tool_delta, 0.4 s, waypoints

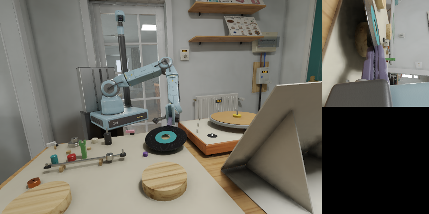R 26 222 665, -22 23 -95, -5 -97 -22, 1. Base. Camera 287, -1 19 98, 100 5 0

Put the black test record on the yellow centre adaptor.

R500516496487500500499 B500500500
